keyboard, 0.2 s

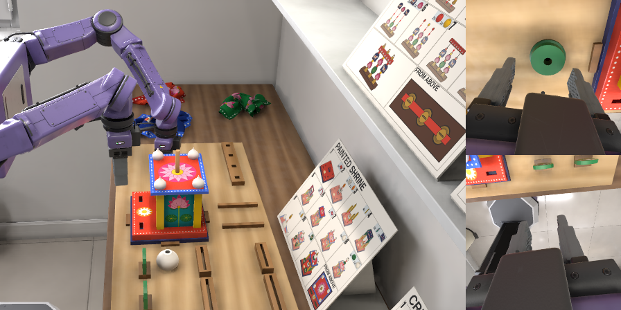R -213 713 1134, 1 100 0, 24 -1 -97, 39. L -153 951 1559, -1 100 1, -11 1 -99, 76. Base. Camera 1012, 3 50 87, 100 -6 0

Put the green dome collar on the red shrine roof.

L> d1 f1 s1
